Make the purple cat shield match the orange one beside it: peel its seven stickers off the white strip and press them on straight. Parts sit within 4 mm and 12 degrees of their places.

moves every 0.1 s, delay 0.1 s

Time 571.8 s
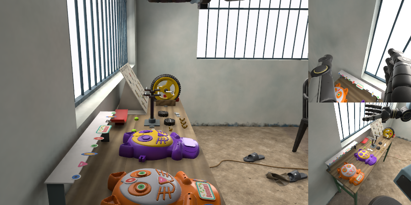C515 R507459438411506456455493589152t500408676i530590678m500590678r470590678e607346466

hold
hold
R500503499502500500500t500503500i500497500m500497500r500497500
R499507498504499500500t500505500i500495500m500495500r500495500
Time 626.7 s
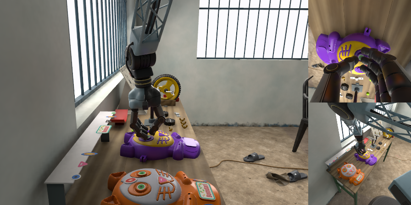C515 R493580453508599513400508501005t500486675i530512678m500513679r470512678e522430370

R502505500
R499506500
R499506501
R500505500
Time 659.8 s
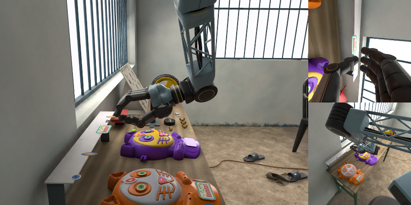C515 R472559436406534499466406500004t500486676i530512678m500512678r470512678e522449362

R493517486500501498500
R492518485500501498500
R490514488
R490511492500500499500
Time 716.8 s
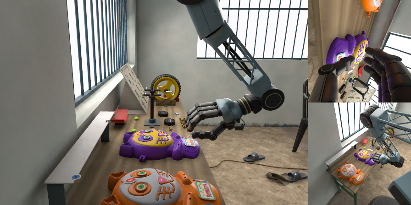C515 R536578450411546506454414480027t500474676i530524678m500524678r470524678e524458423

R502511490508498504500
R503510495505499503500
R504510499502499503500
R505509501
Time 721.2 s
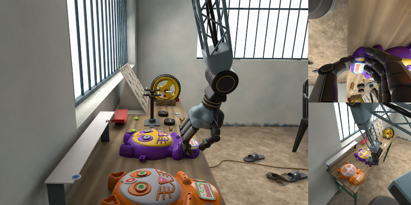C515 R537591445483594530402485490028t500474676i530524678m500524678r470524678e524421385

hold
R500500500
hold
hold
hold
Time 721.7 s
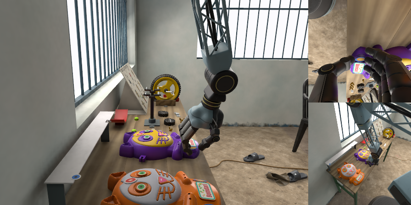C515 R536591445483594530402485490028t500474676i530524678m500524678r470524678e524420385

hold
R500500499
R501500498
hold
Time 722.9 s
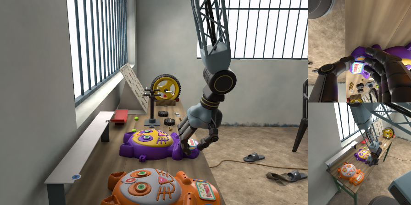C515 R535591445483594530402485490028t500474676i530524678m500524678r470524678e524420385

hold
hold
hold
hold
hold
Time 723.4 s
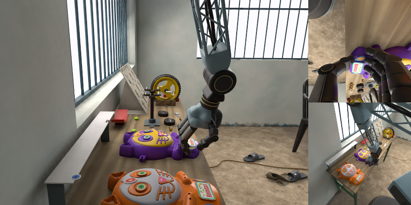C515 R535591445483594530402485490028t500474676i530524678m500524678r470524678e524420385

hold
hold
hold
R501504502
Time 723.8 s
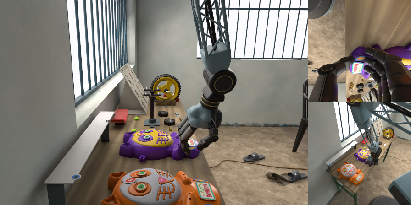C515 R535591445483594530402485490028t500474676i530524678m500524678r470524678e524420385

R501508503500499499500
R501508503
R500506502t500498500i500502500m500502501r500502500
R501506502t500497500i500503500m500503501r500503500
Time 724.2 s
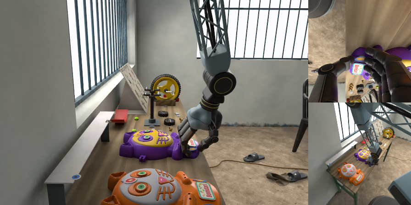C515 R536592446483594530402486489028t500473676i530524678m500524677r470525678e524422385

R502506502m500504502
R502505501t500499500r500501500
R501504501m500503502
R501500501
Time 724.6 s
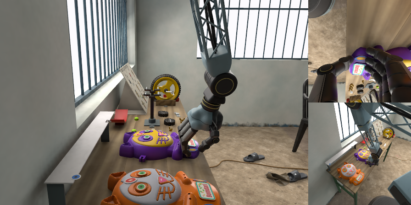C515 R536593446482594530402485488033t500471676i530527678m500527677r470527678e523422385

R501497500
R500497500m500502502r500499500
hold
Rm500499500
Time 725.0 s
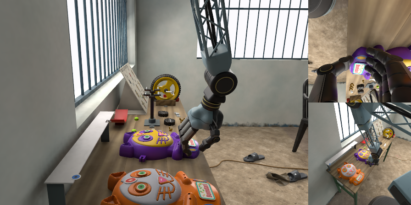C515 R536592446483594530402486489035t500471676i530527678m500529679r470528678e524421386

Rm500498499
hold
R503498500
R506498499
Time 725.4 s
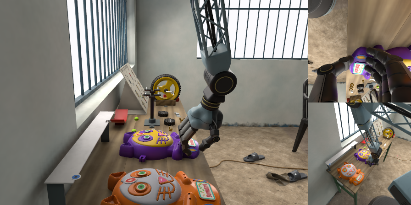C515 R536592446483594530402486489034t500471676i530527678m500528678r470527678e524421386

R511499500
R514502501
R511505502e498511500
R504507502e498511500
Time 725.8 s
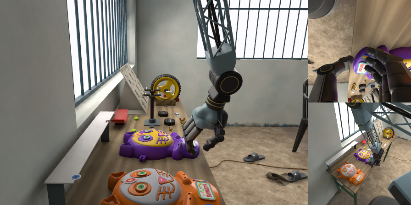C515 R541592446483594530402486489034t500471676i530527678m500527678r470527678e524422386

R500507501e498508501
R500506501e499508502
R501506501e499507502
R501506501499500499500r500501501e499505503
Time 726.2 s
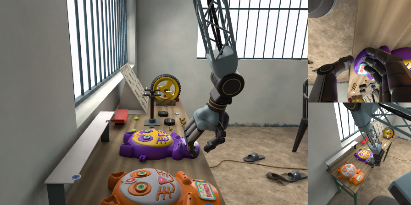C515 R541593446482593531402485488033t500471676i530527678m500527678r470526677e523424385

Re499503505
hold
R500504501
R500495501m500500501r500501502
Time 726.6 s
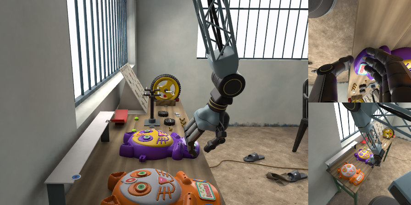C515 R541593446481593531402484488033t500471676i530527678m500527678r470527677e523425385

R500484501499500499500t500498500i500502500m500502501r500503502
R502469502497500503500t500495500i500506500m500505500r500506501
R506460503495500507500t500491500i500509500m500508500r500508500
R509462505492500511500t500489500i500511500m500511500r500510499
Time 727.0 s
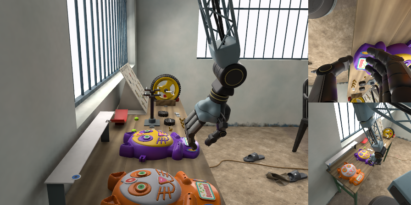C515 R542584447479594528402481489039t500468676i530530678m500530678r470531679e525417388

R511468506490499515500t500488500i500511500m500512500r500511499
R511471506489499517500t500488500i500511500m500512500r500511500
R511472506488499517500t500491500r500508500
R511473505488499517500e523488564
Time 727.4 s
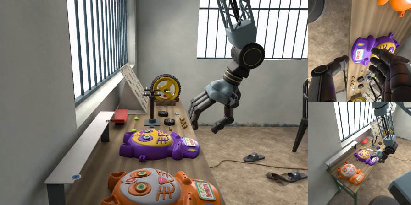C515 R546570449460590516408461491065t500455676i530543679m500543678r470543679e532403410

R511474505489500516500e524493558
R509477504491500514500
R507481504492499512500
R505487503494499509500
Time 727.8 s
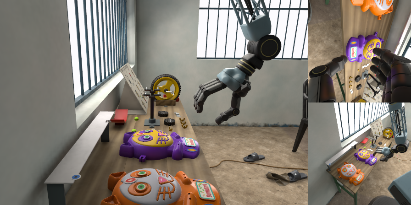C515 R549560451442581504419442498071t500452676i530546679m500546678r470546678e542399433

R504491502496499507500
R502495500
hold
R500500500499500500500
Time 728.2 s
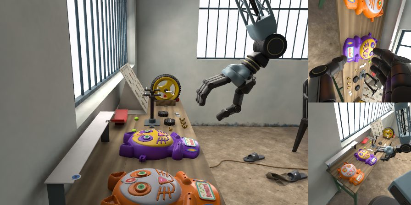C515 R551556451436577500423436500071t500452676i530546679m500546678r470546678e547399442

hold
hold
hold
hold
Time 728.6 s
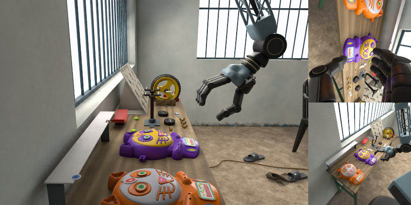C515 R551556451436577500423436500071t500452676i530546679m500546678r470546678e547398443

hold
hold
hold
hold
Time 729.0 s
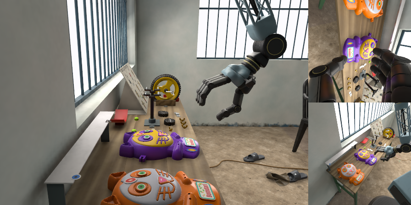C515 R551556451436577500423436500071t500452676i530546679m500546678r470546678e547399443

hold
hold
hold
hold
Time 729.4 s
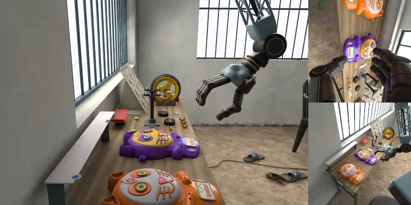C515 R551556451436577500423436500071t500452676i530546679m500546678r470546678e547399443

done
